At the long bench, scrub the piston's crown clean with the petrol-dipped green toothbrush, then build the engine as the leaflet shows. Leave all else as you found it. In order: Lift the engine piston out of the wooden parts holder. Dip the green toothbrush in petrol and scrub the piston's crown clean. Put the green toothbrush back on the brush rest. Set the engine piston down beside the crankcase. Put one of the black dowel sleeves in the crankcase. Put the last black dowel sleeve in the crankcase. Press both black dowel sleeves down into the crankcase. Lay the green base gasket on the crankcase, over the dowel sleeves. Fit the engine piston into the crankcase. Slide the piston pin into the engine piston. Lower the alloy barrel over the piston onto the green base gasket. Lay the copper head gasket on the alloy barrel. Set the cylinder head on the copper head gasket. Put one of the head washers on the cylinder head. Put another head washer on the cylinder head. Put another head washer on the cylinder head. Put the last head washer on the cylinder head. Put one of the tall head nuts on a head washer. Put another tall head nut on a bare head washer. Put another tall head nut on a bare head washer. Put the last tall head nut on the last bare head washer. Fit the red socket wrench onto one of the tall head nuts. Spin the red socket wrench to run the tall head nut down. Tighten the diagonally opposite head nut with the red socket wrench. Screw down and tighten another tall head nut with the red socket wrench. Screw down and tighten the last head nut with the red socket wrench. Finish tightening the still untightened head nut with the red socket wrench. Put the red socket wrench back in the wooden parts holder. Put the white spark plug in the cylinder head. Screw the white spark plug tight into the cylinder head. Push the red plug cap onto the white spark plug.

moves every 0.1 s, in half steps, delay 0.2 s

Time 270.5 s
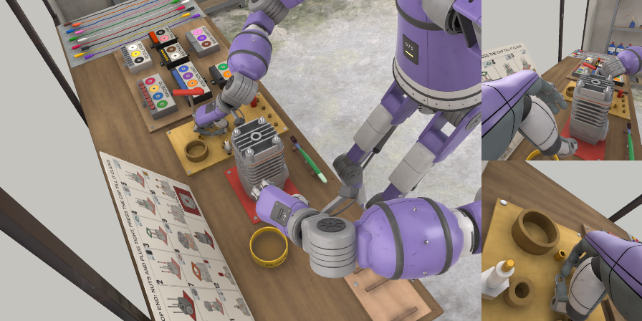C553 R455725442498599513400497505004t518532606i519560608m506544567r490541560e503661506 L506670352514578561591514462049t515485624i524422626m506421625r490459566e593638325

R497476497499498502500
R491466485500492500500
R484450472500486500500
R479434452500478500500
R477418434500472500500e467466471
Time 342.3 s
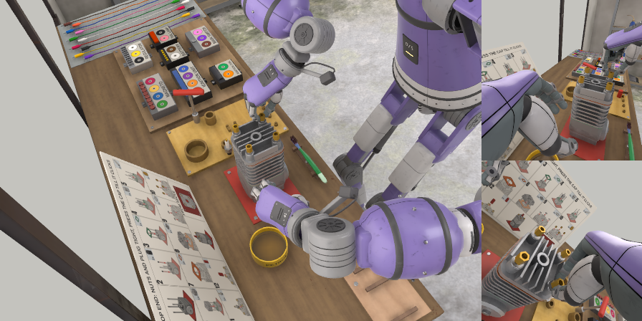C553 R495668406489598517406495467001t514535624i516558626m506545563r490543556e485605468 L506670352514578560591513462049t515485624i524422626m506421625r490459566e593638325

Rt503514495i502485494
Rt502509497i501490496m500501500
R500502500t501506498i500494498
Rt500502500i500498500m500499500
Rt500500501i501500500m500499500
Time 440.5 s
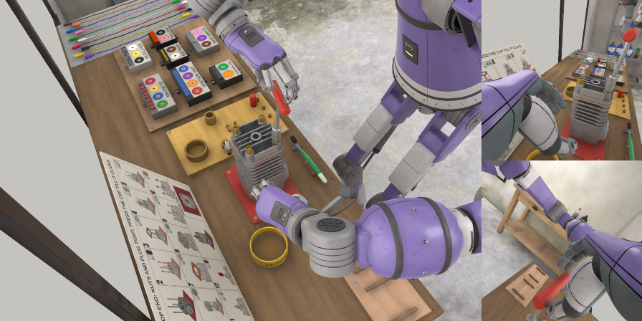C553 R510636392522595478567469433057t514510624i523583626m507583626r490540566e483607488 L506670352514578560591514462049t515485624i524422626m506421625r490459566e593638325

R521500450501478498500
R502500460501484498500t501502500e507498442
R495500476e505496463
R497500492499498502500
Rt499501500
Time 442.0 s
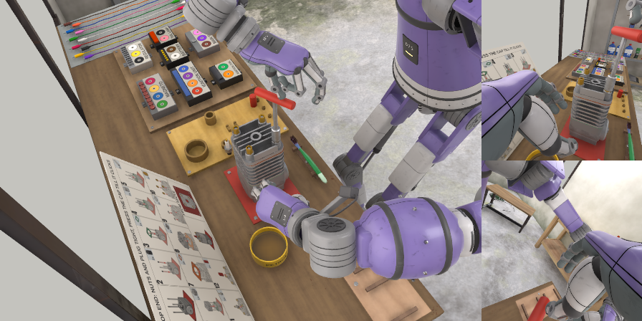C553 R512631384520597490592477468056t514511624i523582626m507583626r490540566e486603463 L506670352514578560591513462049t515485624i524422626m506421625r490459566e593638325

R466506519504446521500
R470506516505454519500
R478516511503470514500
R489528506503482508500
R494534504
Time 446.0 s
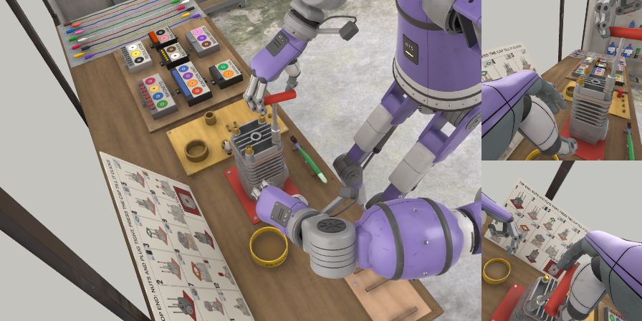C553 R504640389499600499408498461057t500510622i524580625m511584626r490541560e501567465 L506670352514578561591513462049t515485624i524422626m506421625r490459566e593639325

R499498502500518500500t515506502m495496499
R499498502500512500500t515508502i500499500m495495499r499500500e501506487
Rt516510502i500498500m495494499r500501498
Rr500500497
Rt516507502m495495499r500501497
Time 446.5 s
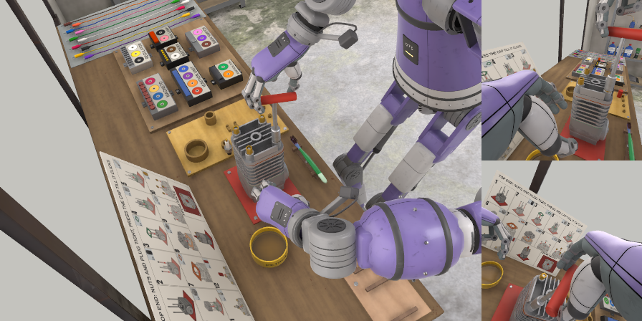C553 R504640389498600499404498471056t499511623i524579625m511584626r490541561e500569463 L506670352514578561591514462049t515485624i524422626m506421625r490459566e593638325

R497498503500514500500t516506502i500501500
R497500501500520500500t516505502i500502500m495496499r500500501
R497500501502528501500t516504502
R496498500502536501500r500499503
R496498500500538500500t516506501i500499500m495495499
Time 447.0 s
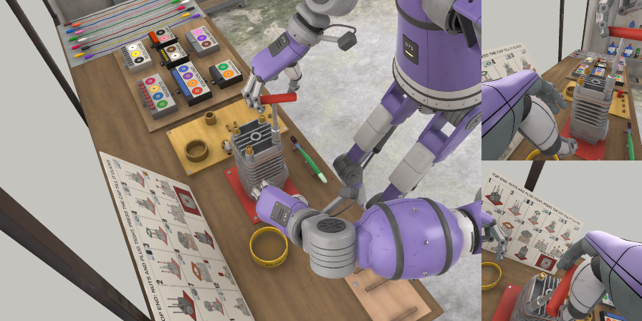C553 R504640388498600499402498479056t499511623i524580625m511585626r490542559e501569460 L506670352514578561591514462049t515485624i524422626m506421625r490459566e593638325

R497498501500536500500t516510501i500498500m495494499r500501500
R497498501500532500500t517514501i500496500m495492499r500501498
R497498501500524500500t517511502i500498500m494493499r500501497e515494480
R497498501500516500500t518508502i500501500m494494499
Rt518506502m494495499r500500498
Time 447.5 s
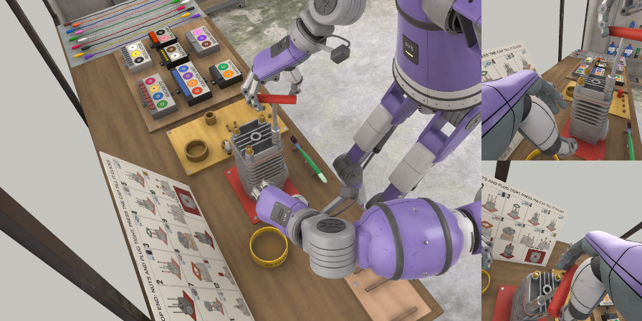C553 R503640388498600499400499502054t496512622i524577625m512584626r490542559e503569455 L506670352514578561591514462049t515485624i524422626m506421625r490459566e593638325

Rt519505502i500503500m494496499r500499500
Rt519504503r500499502
R499498502502510501500t519503503i500503500r500499503
R499498502500516500500m494497500r500500503
R497498501500524500500t519503503r500500503
R497498501500534500500t519504503
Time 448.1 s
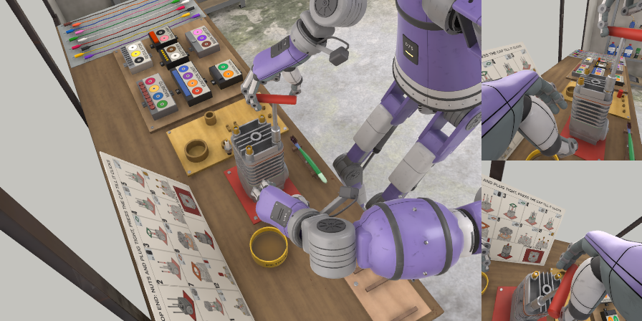C553 R503640388498600499400498505056t496511622i524580625m512584626r490541561e504568454 L506670352514578561591514462049t515485624i524422626m506421625r490459566e593638325

R497498501500540500500t519505502i499500500m494496499
R497498501502536501500t519507502i499499500m494495499r500500499
R497498501502530501500r500500498
Rt520506503r500500497
Rt520504503i500501500m494496499
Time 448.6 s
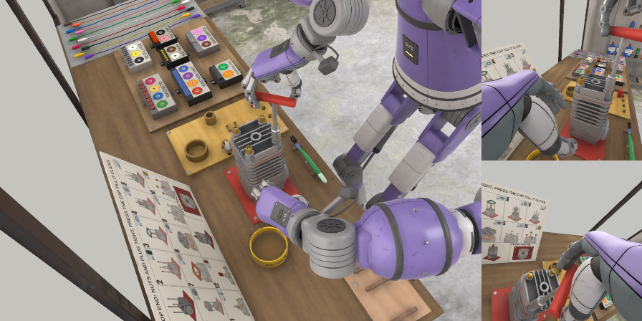C553 R503640388498600500404498527055t495511621i524579625m512585626r490541561e506569449 L506670352514578561591513462049t515485624i524422626m506421625r490459566e593638325

Rt521503503r501500500
Rr500500502
R499498502500512500500t521502503i500502500
R499498502500516500500r500500502
R497498501500524500500m494497500r500499502
R497498501500532500500e504512480
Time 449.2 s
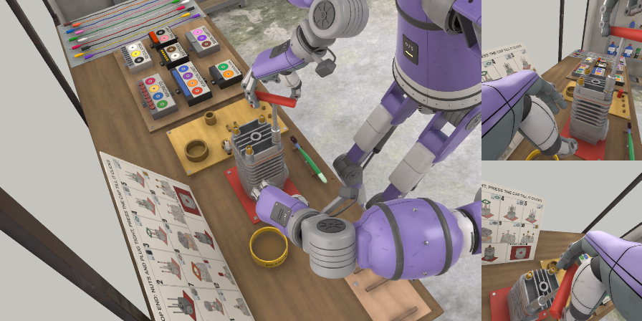C553 R503640388498600500404498529056t493511621i524580625m513585625r490541562e506569449 L506670352514578561591514462049t515485624i524422626m506421625r490459566e593638325

R497498501501538498500e498522478
R497498503501536498500t525501505r500500501e493528480
R498498504500528500500
R500500506500522500500
R500500506
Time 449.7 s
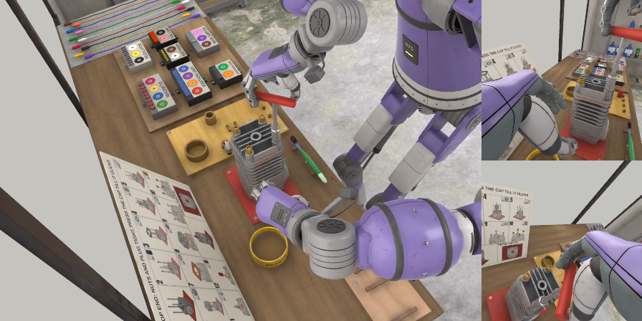C553 R502639387498600500410498544053t485513618i525579625m515584626r490540564e505573446 L506670352514578561591513462049t515485624i524422626m506421625r490459566e593638325

R500500506503518499500
hold
hold
R500500506500512500500
R499500508500502500500
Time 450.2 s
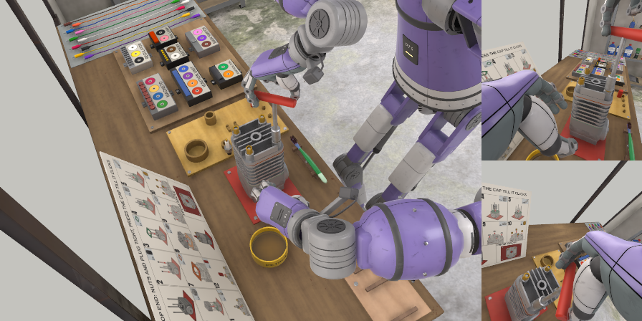C553 R502639387498600500411498545053t485513618i525579625m516585626r490540564e505574445 L506670352514578561591514462049t515485624i524422626m506421625r490459566e593638325

R501500509502490501500
R501500509502480501500
R501500509502468501500t525503504i499501500m492496499
R500500511501456503500t522508503i499499500m493494499r500500499
R500500511499448502500t518515501i499496500m494492498r500500497
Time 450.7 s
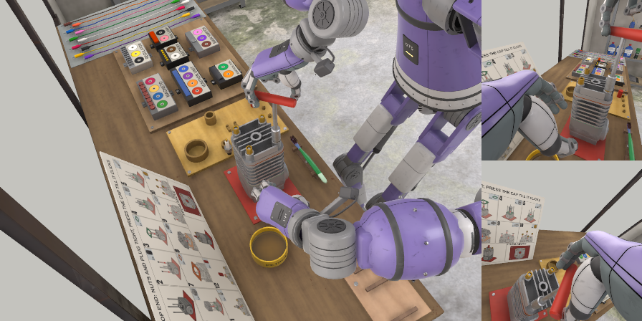C553 R503639388499600500402499522057t497509622i524580625m512584626r490540564e503573451 L506670352514578561591514462049t515485624i524422626m506421625r490459566e593638325

R501500509499442502500t513516500m496492498
R501498507501442503500t509510500i500499500m497495499r500500497
R504498506501444503500t506503500i500502500m498497499r500500497
R505498504499450502500t503502501i500498500m499495500r500501498e484502550
R503498503499460502500t501500501m500496500
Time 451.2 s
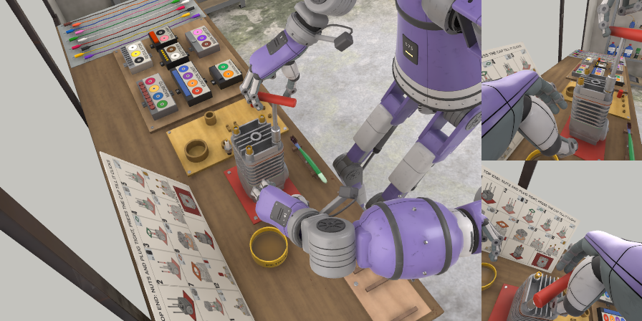C553 R503639390497600499405497469043t514520623i523577625m506580625r490540560e496574465 L506670352514578561591514462049t515485624i524422626m506421625r490459566e593638325

R501500503500472500500t500494501i500502500m500502500r500499506
R501502503500482500500t500491500i501507500m500506500r500499506
R502500501500490500500r500500506
hold
Ri500501500r500500501
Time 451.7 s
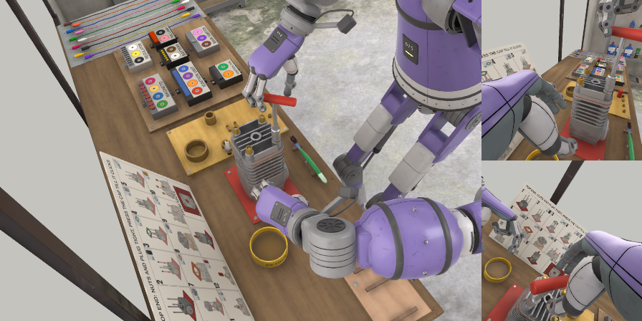C553 R503639391497600498415496447054t515513624i524581625m506582625r490540565e493575472 L506670352514578561591513462049t515485624i524422626m506421625r490459566e593638325

hold
hold
hold
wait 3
R500500500500492500500t500506500i500494500m500495500
R500500500500482500500t500512500i500489500m500489500
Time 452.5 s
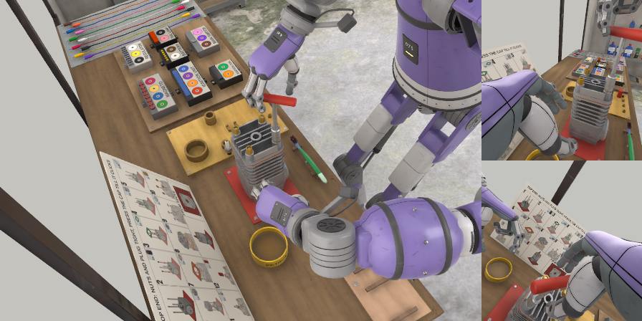C553 R503639391497600498415497447056t515511624i524582625m506582625r490540566e493575472 L506670352514578561591514462049t515485624i524422626m506421625r490459566e593638325

R499500502500470500500t500512500i500488500m500488500
R499500502500460500500t500510500i500490500m500489500
R500500500500450500500t501510498i499495499m500495499r500500499
R498500499500444500500t500499500i500498500m500499500r500500501e486522550
R497500501498446499500t500499500m500499500
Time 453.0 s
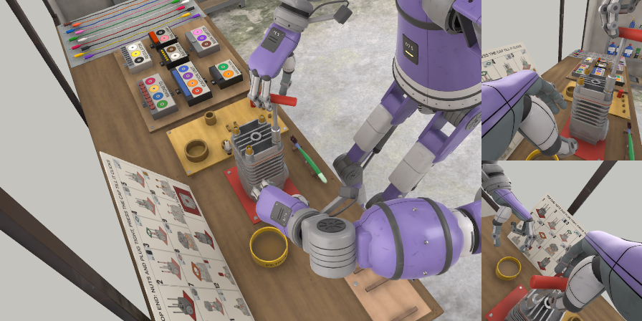C553 R504639391498600498436497423026t515526624i524568625m506568625r490540566e490579480 L506670352514578561591514462049t515485624i524422626m506421625r490459566e593638325

R497500501498454499500t501514496i499491498m500491497r500500499
R498500499500468500500t500500501i500499500m500498500r500500499
R498500499500478500500t500505499i500497499m500497499
Rt499494502i501504501m500503502r500500501
hold
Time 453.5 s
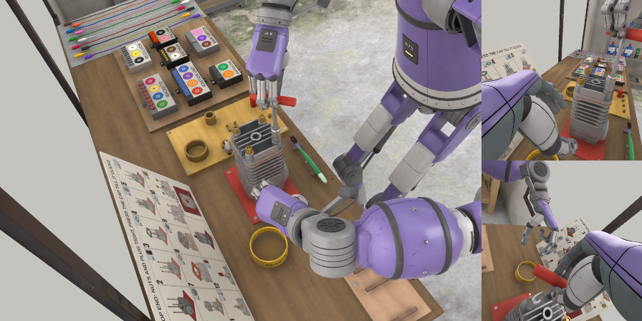C553 R503639391499600496468496405019t515530624i523564625m506564624r490540565e488585487 L506670352514578561591514462049t515485624i524422626m506421625r490459566e593638325

R500500500500500500500
Rt500499500m500501500
hold
Rt500504500i500498500m500496500
Rt500505500i500496500m500495500
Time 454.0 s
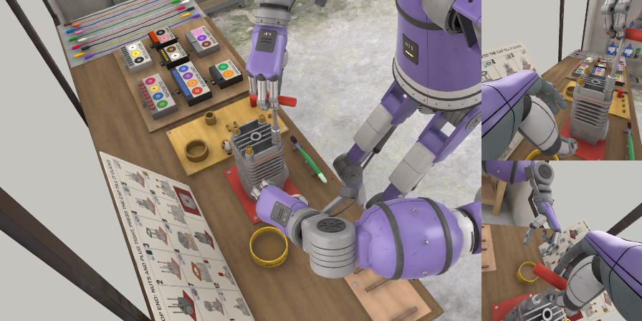C553 R503639391499600496469496405024t515527624i524567625m506567625r490540566e488585488 L506670352514578561591514462049t515485624i524422626m506421625r490459566e593638325

Ri500496500m500495500
Rt500504500i500495500m500494500
Rt500504500i500495500m500494500
Rt500499500i500495500m500500499
Rt500502499i499500500m500498499
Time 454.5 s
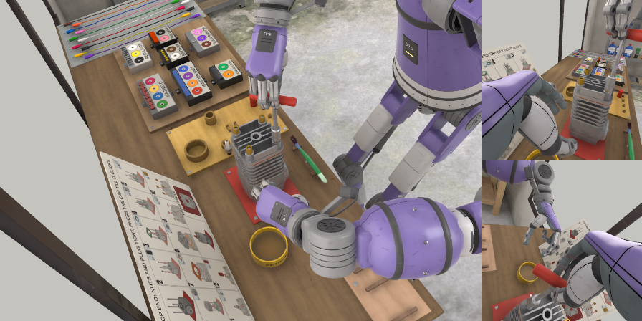C553 R503639391499600496469496405014t515531625i524561625m507560626r490540566e488585488 L506670352514578561591514462049t515485624i524422626m506421625r490459566e593638325

Rt501509497i499498499m500495498r500500499
Rt502517495i499495498m499492497r500500497
Rt502519494i499492497m499490496
Rr500500497
Rt501517495r500500497
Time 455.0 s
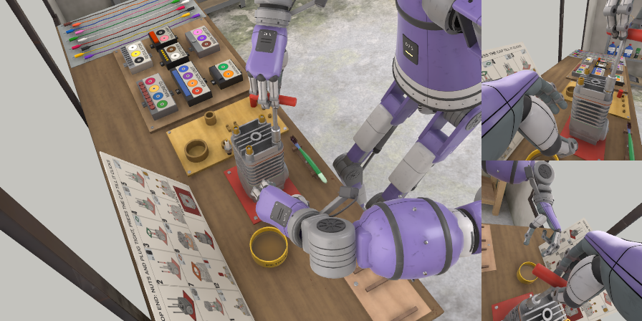C553 R503640391499600496469496405011t515533624i524560625m506560626r490540563e488585488 L506670352514578561591514462049t515485624i524422626m506421625r490459566e593638325

hold
Rr500500497
R500496500
R502488501r500501497
R501476498
R497470497500506500500
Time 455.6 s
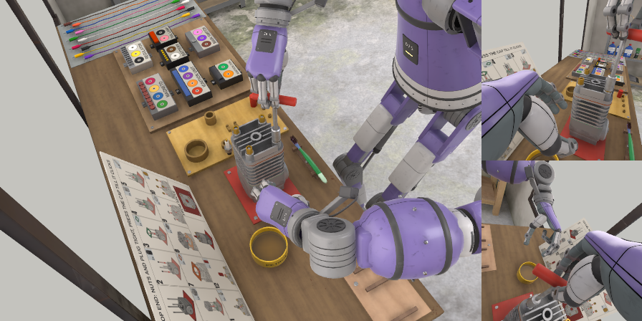C553 R503639391499600497469496405011t515533624i524560625m506559626r490540559e488585488 L506670352514578561591513462049t515485624i524422626m506421625r490459566e593638325

R490470494500512500500r500501498
R469478485500524500500e509478484
R450486475500534500500e508482471
R443498470500538500500e505490461
R447508472500538500500e503496460
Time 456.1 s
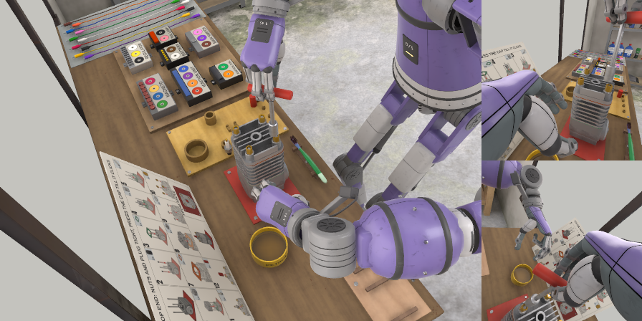C553 R499632388499600497457496410011t515533624i524560625m506559626r490542556e490580484 L506670352514578560591514462049t515485624i524422626m506421625r490459566e593638325

R463512480500528500500e505494467
R480516490499518502500e501500481
R491508496499510502500
hold
hold
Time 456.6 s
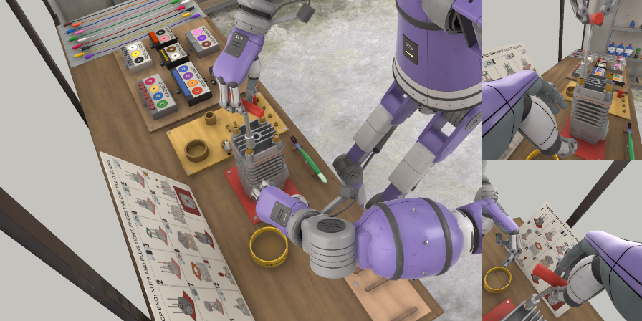C553 R488635383498600497435496424011t515533624i524560625m506559626r490542556e490580477 L506670352514578560591514462049t515485624i524422626m506421625r490459566e593638325

hold
R500502500502498501500
R498504499506496500500
R499506497
R501504498
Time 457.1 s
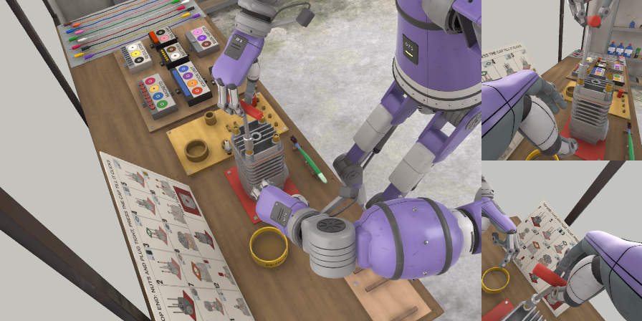C553 R488636383498600498435497424011t515533624i524560625m506559626r490542556e490580476 L506670352514578561591514462049t515485624i524422626m506421625r490459566e593638325

R500504500
R500506500
R500508500
R502510501
R500508500
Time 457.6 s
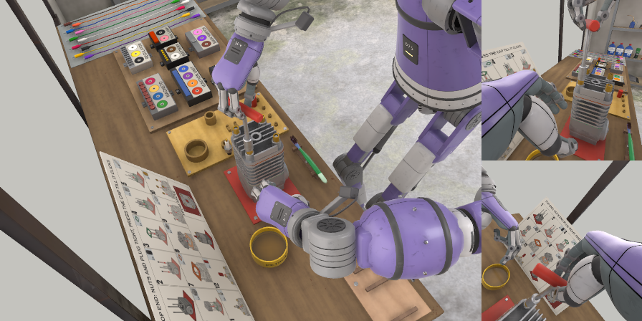C553 R488637383498600500436498423011t515533624i524560625m506559626r490542556e490581476 L506670352514578561591514462049t515485624i524422626m506421625r490459566e593638325

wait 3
Rt500509497i499496499m500495498
Rt500501500i500499500m500499500
Rt500499500i500501500m500501500
Rt500499500i500502500m500502500
R500500500t500499500i500502500m500502500
Rt500498500i500503500m500503500
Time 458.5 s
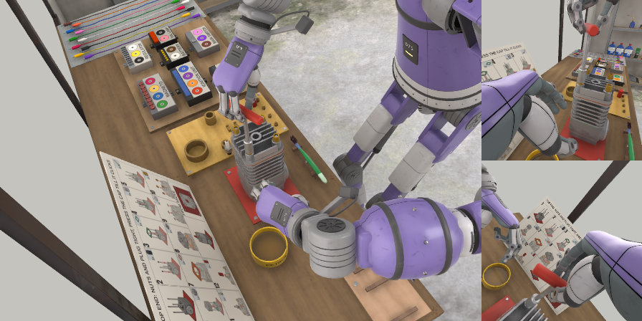C553 R488639383498600500436498423015t515531625i524561625m506561626r490542556e490581476 L506670352514578561591513462049t515485624i524422626m506421625r490459566e593638325

Rt500492499i500508500m500509499r500499504
Rt500487499i500513500m500514499r500499505
Rt500484500i500517500m500517500r500499505
Rt500488500m500512500r500499506
Rm500507500
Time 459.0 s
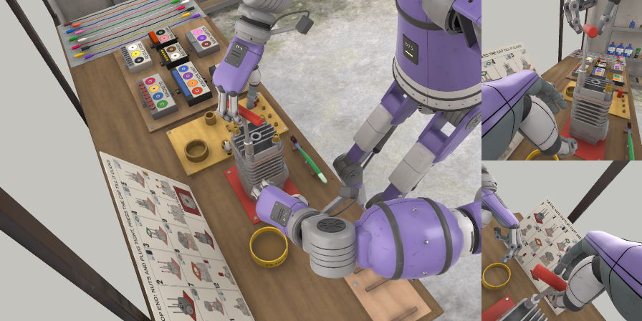C553 R488639383498600500436498423036t515521624i524573625m506573625r490541560e490581476 L506670352514578561591514462049t515485624i524422626m506421625r490459566e593638325

hold
Rr500500502
hold
R501502503498500499500
R501502503496500500500
R501498503496494500500
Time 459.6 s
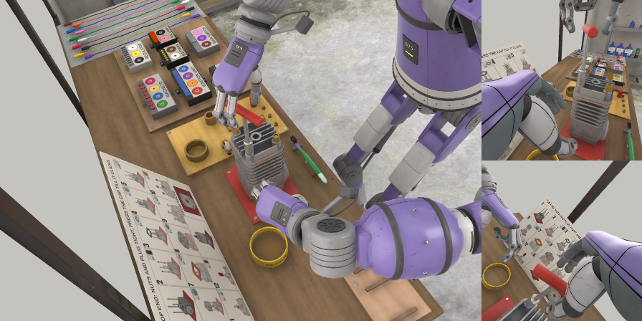C553 R488639383498600500436498423055t515511624i524582625m506583625r490540566e490581476 L506670352514578561591514462049t515485624i524422626m506421625r490459566e593638325

R502488501498484499500
R505480498501476498500
R503476497501472498500
R503480497501468498500
R503486499503464499500
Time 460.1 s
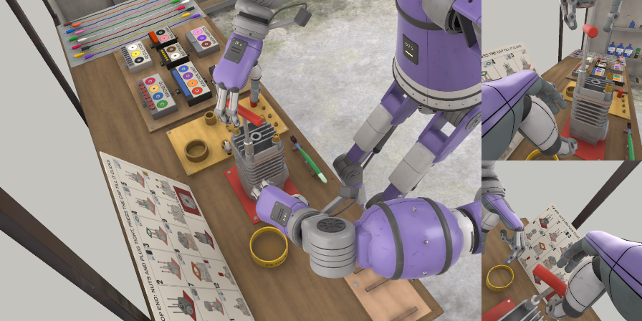C553 R489636383498600498446497416055t515511624i524582625m506583625r490540566e489582479 L506670352514578561591514462049t515485624i524422626m506421625r490459566e593638325

R502494501502456501500e494516510
R499498502500448500500
R498500504500440500500
R499500502500434500500
R499502502500430500500
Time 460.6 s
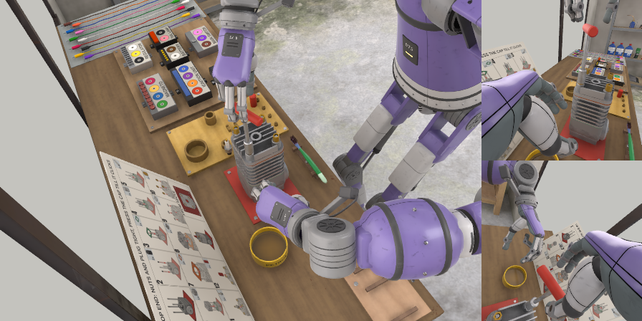C553 R489634383500600499484499401055t515511624i524582625m506583625r490540566e486589482 L506670352514578561591513462049t515485624i524422626m506421625r490459566e593639325

R499500502500430500500e492538473
R498500504500430500500
R499500502500430500500
R497504501500432500500
R497500501500432500500
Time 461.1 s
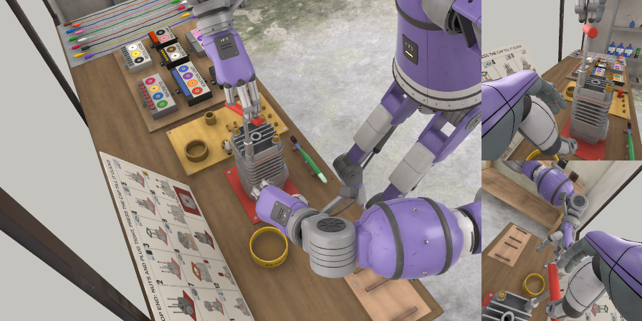C553 R489633384501600499546498411056t515511624i524582625m506583625r490540566e484600474 L506670352514578560591514462049t515485624i524422626m506421625r490459566e593638325

R499500502500432500500e514504434
R499500502499432502500
R497500501499432502500
R498502499502432501500
R498502499502440501500
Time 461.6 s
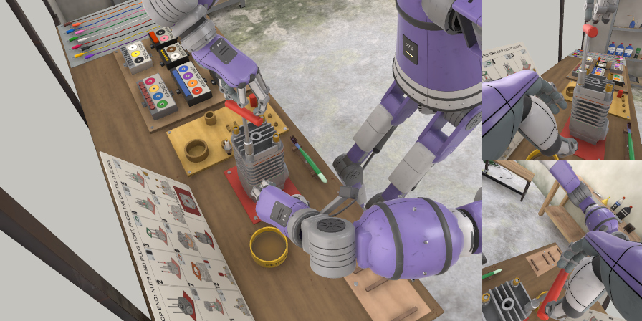C553 R489633384502600499590498456056t515511624i524582625m506583625r490540566e488602457 L506670352514578560591513462049t515485624i524422626m506421625r490459566e593638325

R498500499501448503500
R498500499501460503500e536482450
R500500500501474503500
R497498501499486502500e514482482
R497500501500494500500
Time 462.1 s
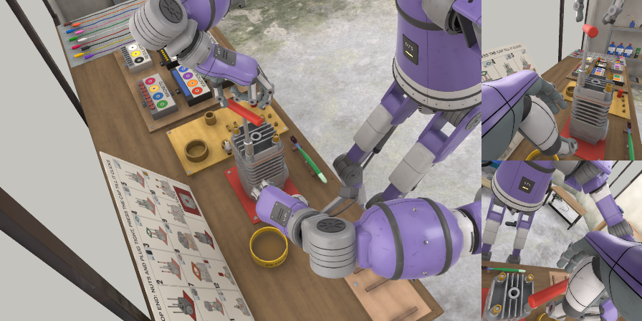C553 R488634384502600500600498502056t515511624i524582625m506583625r490540566e497599441 L506670352514578560591513462049t515485624i524422626m506421625r490459566e593638325

hold
hold
hold
R500512500
R500524500500502500500
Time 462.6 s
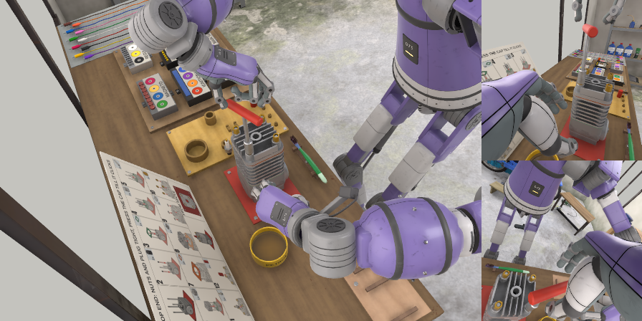C553 R488634384502600500600498506056t515511624i524582625m506583625r490540566e498598440 L506670352514578561591513462049t515485624i524422626m506421625r490459566e593638325

R500530500
R500526500
R500516500
hold
hold
